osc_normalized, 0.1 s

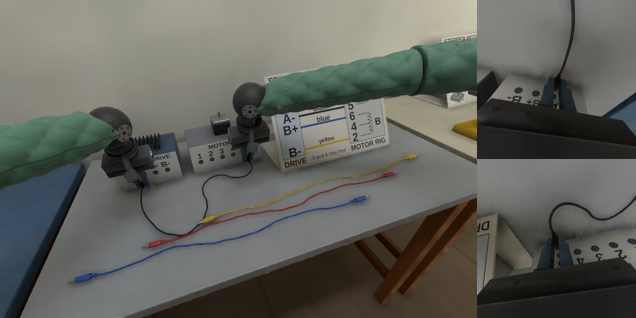R 861 198 52, 26 3 -97, -11 99 0, 11. L 821 518 52, 26 4 -97, -12 99 0, 11. Camera 314 297 444, 81 -10 -58, -18 -98 -7

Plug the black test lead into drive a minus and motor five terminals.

[0.017, 0.002, -0.001, 0.000, 0.000, 0.000, 1.00, 0.016, 0.004, -0.003, 0.000, 0.000, 0.000, 1.00]
